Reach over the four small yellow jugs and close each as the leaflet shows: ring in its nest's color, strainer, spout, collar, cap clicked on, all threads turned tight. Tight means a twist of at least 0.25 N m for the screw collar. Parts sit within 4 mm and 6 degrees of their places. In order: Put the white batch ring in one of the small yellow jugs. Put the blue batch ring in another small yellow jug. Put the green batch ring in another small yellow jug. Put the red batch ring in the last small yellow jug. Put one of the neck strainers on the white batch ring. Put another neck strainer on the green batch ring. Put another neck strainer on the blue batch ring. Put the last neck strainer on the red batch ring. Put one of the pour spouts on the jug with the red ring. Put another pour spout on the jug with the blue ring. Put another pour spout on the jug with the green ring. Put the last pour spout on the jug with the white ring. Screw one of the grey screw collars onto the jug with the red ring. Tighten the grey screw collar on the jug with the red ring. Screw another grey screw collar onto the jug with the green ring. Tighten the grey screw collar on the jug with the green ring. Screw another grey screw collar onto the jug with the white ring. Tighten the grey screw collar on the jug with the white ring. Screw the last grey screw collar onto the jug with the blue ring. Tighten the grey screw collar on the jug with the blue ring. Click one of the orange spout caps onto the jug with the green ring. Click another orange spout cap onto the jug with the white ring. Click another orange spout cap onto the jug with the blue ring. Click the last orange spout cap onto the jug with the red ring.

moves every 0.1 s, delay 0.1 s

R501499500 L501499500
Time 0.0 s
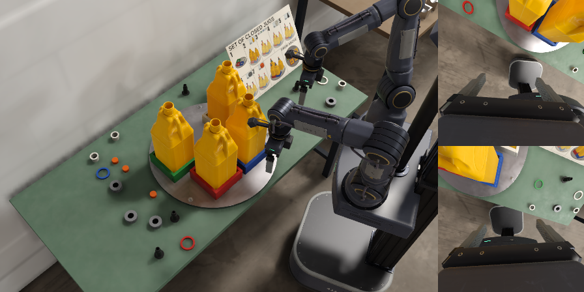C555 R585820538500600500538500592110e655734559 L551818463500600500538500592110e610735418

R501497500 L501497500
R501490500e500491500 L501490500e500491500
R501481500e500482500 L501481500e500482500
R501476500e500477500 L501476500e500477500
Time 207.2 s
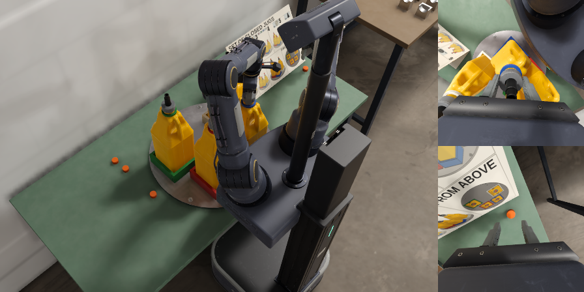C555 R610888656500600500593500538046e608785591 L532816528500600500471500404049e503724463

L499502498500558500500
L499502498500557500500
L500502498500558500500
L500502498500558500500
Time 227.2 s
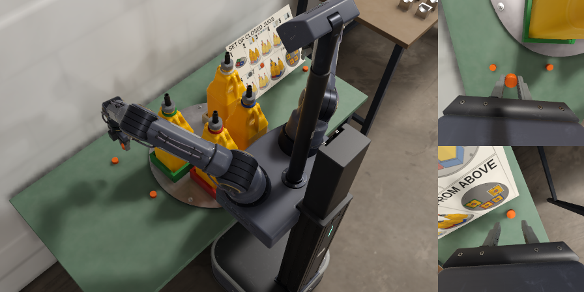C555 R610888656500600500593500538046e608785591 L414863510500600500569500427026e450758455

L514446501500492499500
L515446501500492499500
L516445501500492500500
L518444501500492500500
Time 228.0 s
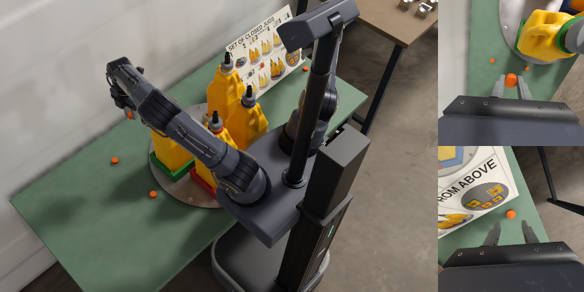C555 R610888656500600500593500538046e608785591 L427818512500600500584500445026e468737447

L524448502500491500500
L527451503500491499500
L531453503500492500500
L537461504499492500500
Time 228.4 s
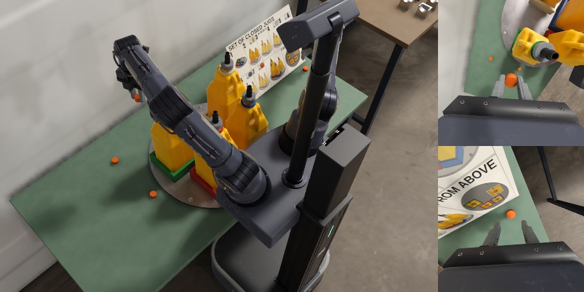C555 R610888656500600500593500538046e608785591 L438797514500600500590500456026e476731444

L542468505500492500500
L542482505500492499500
L536496503500492499500
L524504501500494499500
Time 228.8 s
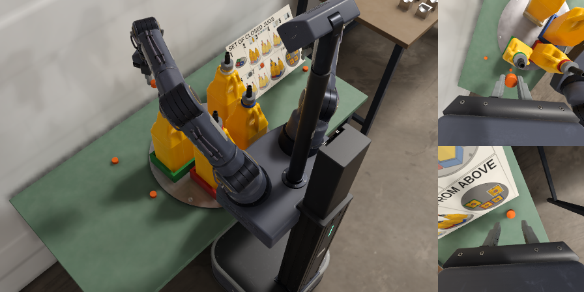C555 R610888656500600500593500538046e608785591 L456787517500600500595500468026e482728443

L512505500
L504503499
L501501499500500500500
hold
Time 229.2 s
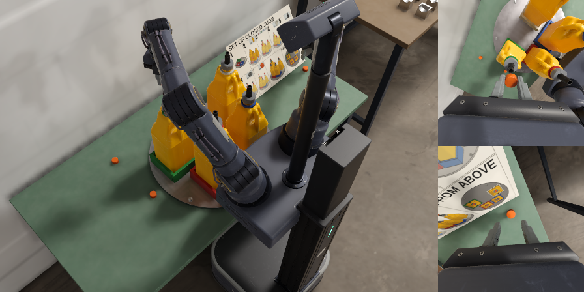C555 R610888656500600500593500538046e608785591 L459788517500600500596500471026e482727442

hold
hold
hold
L500500498
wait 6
R500513499 L499512498
R500528499500499500500 L499524498
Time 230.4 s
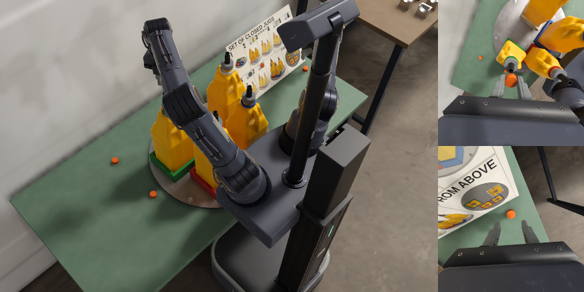C555 R610889656500600500593500538046e608786592 L459790517500600500596500471026e482727442

R500541498 L499527498
R500541499 L499519499
R500534498 L500511498
R500520498 L500506498
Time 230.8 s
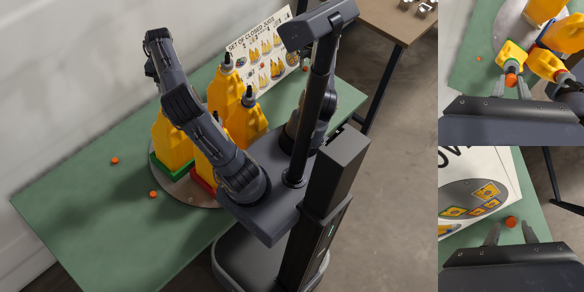C555 R610906656500600499592501538046e607800594 L458799517500600500596500471026e481728443

R500508499
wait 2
R500499499
hold
L501500498
L501500499
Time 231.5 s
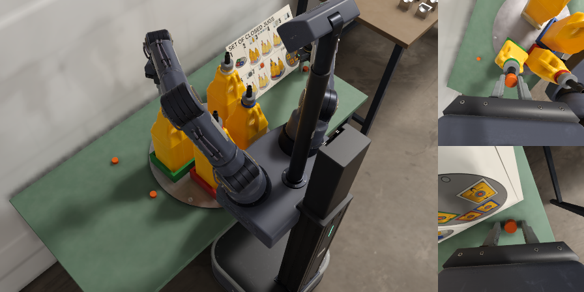C555 R610908656500600500592500538046e607802594 L458799517500600500596500471026e481728443

hold
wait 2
L500501498
L500502498
L500504498
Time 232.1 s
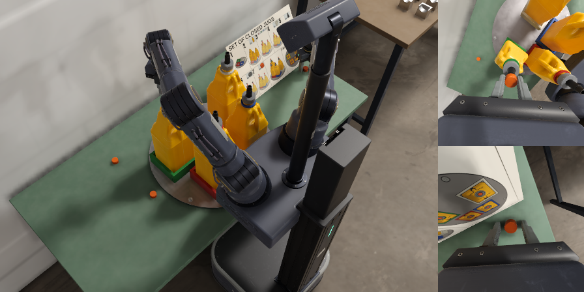C555 R610908656500600500592500538046e607802594 L459800517500600500596500471026e481728443

L500504498
hold
hold
hold
